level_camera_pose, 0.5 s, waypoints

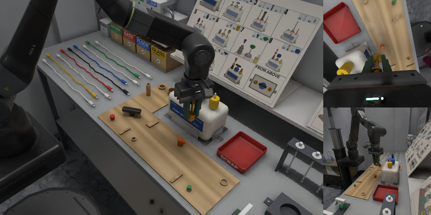R 103 580 656, 0 100 0, -93 0 -37, 25. Base. Camera 1510, 1 65 76, 100 -1 0
R526645414500600500407500463025 B500500500

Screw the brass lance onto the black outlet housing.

R524630441500600500459500409019
